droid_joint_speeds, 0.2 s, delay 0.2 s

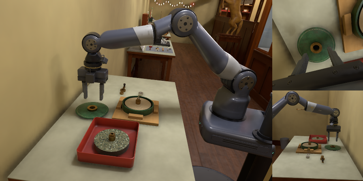R joints -23 59 42 0 79 -79, 633 243 72, 0 0 -100, -98 -20 0, 56. Torso joints 481. Base. Camera 277 889 440, 24 -88 -41, -95 -29 8

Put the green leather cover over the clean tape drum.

[0.00, 0.01, -0.01, 0.00, 0.00, 0.00, 0.49, 0.000, 0.000, 0.000, 0.00]
